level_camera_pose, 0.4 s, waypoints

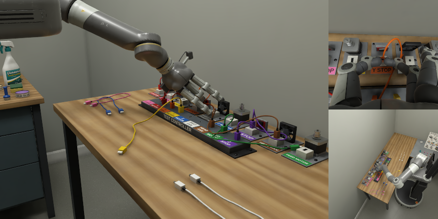R 118 331 1119, 62 72 31, 48 -4 -88, 4, tips 0 -16 159, 30 103 172, 0 12 161, -30 100 174. Base. Camera 378, 0 31 95, 100 1 0
R530583530562572531548496412004t500500500i500500500m500500500r500500500 B500500500

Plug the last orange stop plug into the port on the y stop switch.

R527580528562572531548496413022t500492500i500521485m500510500r500524484
